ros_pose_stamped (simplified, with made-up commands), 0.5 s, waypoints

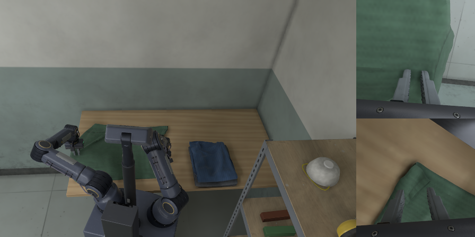R 386 -56 91, 0 0 -100, -79 61 0, 36. L 397 523 14, 0 -1 -100, -32 95 -1, 16. Base. Camera -716 -264 1603, 71 9 -70, 20 -98 8
right_pose: {position: {x: 0.3857, y: -0.0565, z: 0.0912}, orientation: {x: 0.440, y: -0.898, z: 0.000, w: 0.000}}
right_gripper: {position: 0.0358}
left_pose: {position: {x: 0.3967, y: 0.5229, z: 0.0143}, orientation: {x: -0.161, y: 0.987, z: -0.003, w: 0.000}}
left_gripper: {position: 0.0158}
base: {forward: 0.0000, left: 0.0000, turn_left: 0.000}

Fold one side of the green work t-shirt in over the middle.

right_pose: {position: {x: 0.3861, y: -0.0482, z: 0.0792}, orientation: {x: 0.585, y: -0.811, z: -0.001, w: 0.000}}
left_pose: {position: {x: 0.3960, y: 0.5239, z: 0.0123}, orientation: {x: -0.162, y: 0.987, z: -0.001, w: -0.001}}
left_gripper: {position: 0.0156}
